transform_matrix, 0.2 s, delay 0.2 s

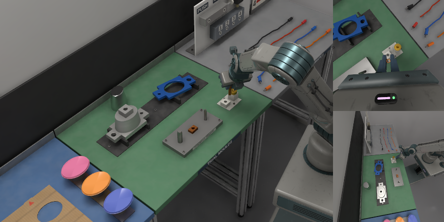R 485 -106 121, 37 -35 -86, -69 -73 0, 10. Base. Camera -62 1164 1307, 40 -60 -69, -86 -51 -6
matrix: 0.623 -0.688 0.372 0.485 -0.594 -0.725 -0.348 -0.106 0.509 -0.004 -0.861 0.121; gripper: 0.010
base: 0.000 0.000 0.000

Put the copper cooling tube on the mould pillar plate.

matrix: 0.630 -0.680 0.375 0.485 -0.586 -0.733 -0.345 -0.106 0.510 -0.003 -0.860 0.127; gripper: 0.000
